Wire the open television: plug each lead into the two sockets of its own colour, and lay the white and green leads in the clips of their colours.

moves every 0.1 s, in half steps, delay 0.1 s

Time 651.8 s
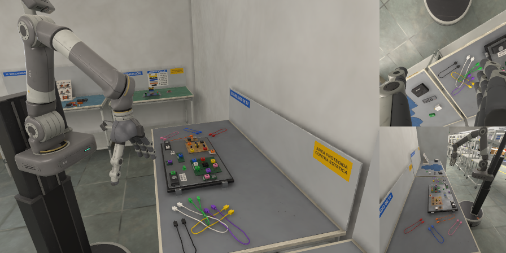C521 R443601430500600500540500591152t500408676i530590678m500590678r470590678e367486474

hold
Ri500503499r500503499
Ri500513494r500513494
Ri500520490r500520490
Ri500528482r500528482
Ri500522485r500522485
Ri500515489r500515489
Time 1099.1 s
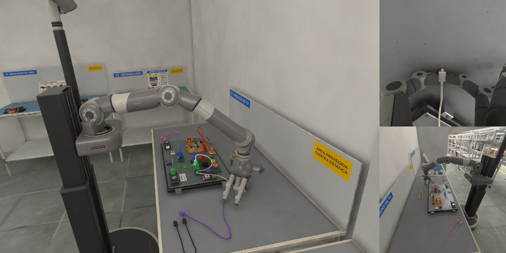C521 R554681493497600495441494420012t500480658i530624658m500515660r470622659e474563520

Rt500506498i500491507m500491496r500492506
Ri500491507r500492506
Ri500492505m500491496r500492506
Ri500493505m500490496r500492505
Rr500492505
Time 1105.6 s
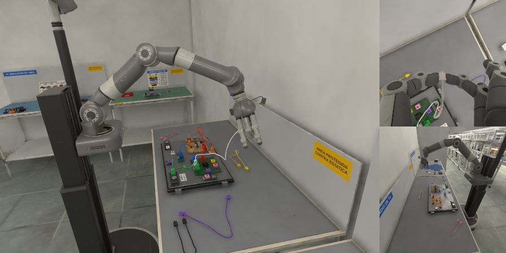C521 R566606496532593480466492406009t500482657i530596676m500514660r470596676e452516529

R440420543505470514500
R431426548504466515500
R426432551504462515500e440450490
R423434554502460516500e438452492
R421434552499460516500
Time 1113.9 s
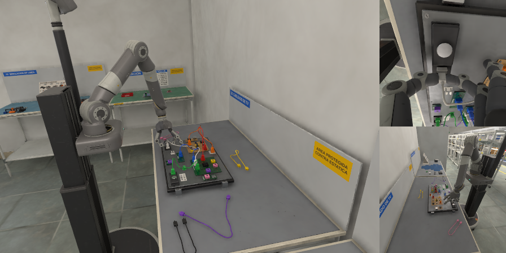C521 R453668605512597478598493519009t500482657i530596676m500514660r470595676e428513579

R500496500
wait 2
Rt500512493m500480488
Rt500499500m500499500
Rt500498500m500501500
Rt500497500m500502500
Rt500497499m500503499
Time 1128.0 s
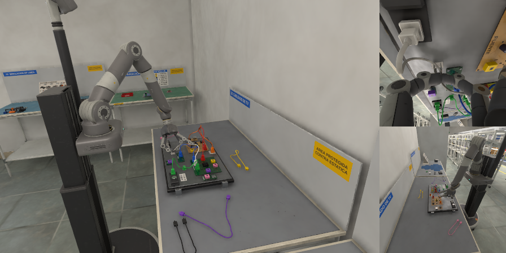C521 R465668584518591463598485510000t500487658i530625657m500506660r470629653e417515590

R498510491501496502500
R497510490501496502500
R497510490t500504498
hold
hold
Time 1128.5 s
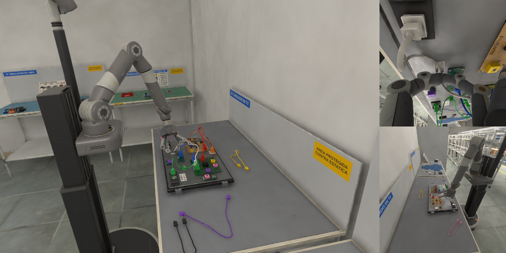C521 R464669582517592465598486512000t500488657i530625657m500506660r470629653e418514589

R500506503
hold
R500504503
R497504500500496500500
R498506497501492502500
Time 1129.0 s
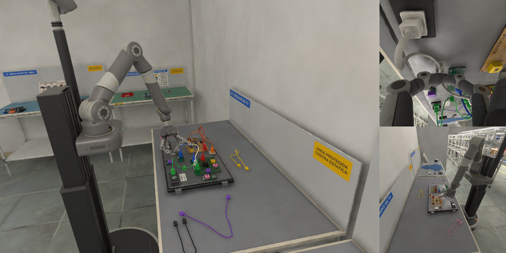C521 R464669582517592465598486512000t500488657i530625657m500506660r470629653e418515589

R496508495501492502500t500504498
R498508494501496502500
R500508497501498502500
R500506500
R500502500503500500500
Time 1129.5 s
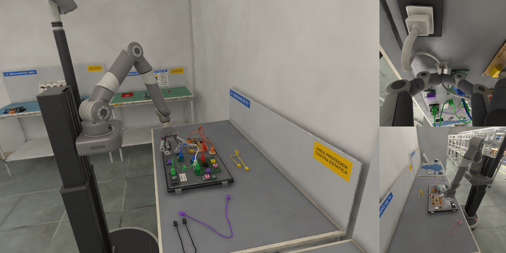C521 R464671581517593467598488517000t500487658i530625657m500506660r470629653e419515589

hold
hold
hold
R503502500
R504502499503500500500
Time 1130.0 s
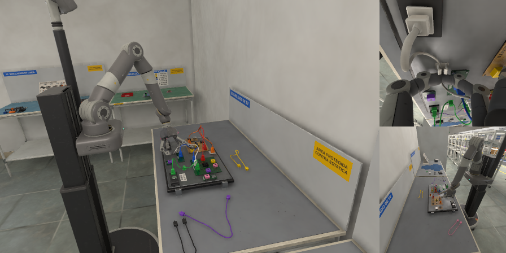C521 R464672581517593468598488517000t500487658i530625657m500506660r470629653e419515589

hold
R503500500
hold
hold
hold
Rt500494500i500501499m500512500r500496504
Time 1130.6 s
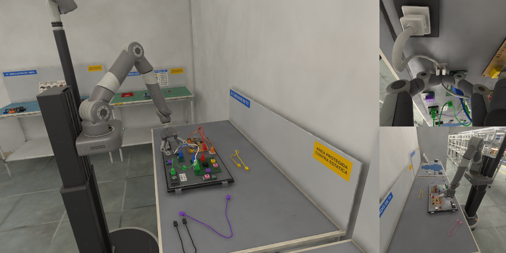C521 R464672581517593469598488517000t500487658i530625657m500505660r470629653e420515588

Rt500485501m500522499
Rt500483500m500524499
Rt500489500
Rt500497500m500511501r500499501
Rm500501501
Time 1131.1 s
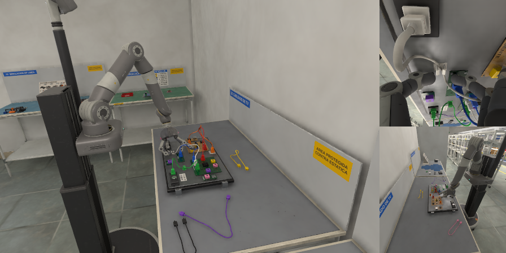C521 R464672581517593469598488517032t500473658i530624658m500528659r470625656e420515588

Rm500495501
Rt500505499i500500499m500498500r500499501
R499502498t500507498i500497502m500496498r500496503
Rt500508498i500493506m500495498r500492507
Rt500507498i500492506m500494498r500492507
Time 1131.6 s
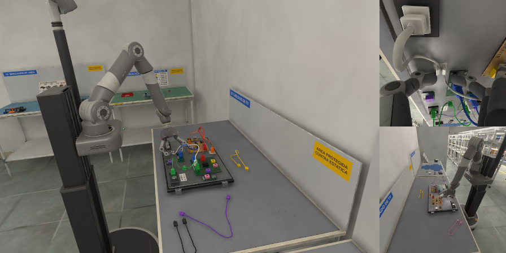C521 R464672581517593469598488517026t500478657i530619662m500527658r470622659e420515588

Ri500493505r500492506
R500500500501500502500t500504499i500493505m500496499r500492506
R499502498t500493502i500509492m500501503r500508493
Rt500491502i500512490r500513488
Rt500490502i500513489r500512489
